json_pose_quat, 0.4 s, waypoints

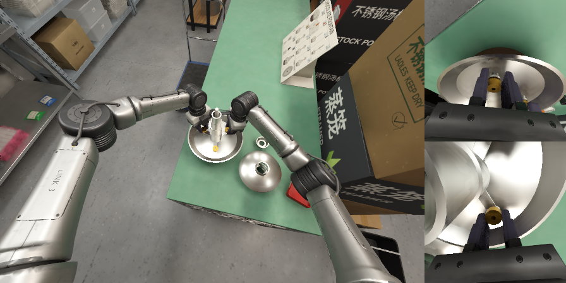R 588 -57 90, -4 19 -98, 98 20 0, 24. L 591 73 89, -14 -12 -98, 66 -75 0, 24. Base. Camera 221 4 716, 43 3 -90, 6 -100 0
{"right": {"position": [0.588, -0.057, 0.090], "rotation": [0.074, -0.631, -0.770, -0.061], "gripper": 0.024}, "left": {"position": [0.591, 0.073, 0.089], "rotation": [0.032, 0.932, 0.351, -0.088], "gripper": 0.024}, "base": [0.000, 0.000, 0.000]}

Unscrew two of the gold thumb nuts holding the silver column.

{"right": {"position": [0.596, -0.050, 0.090], "rotation": [0.093, -0.241, -0.966, -0.023], "gripper": 0.000}, "left": {"position": [0.581, 0.077, 0.089], "rotation": [0.070, 0.692, 0.715, -0.067], "gripper": 0.000}}
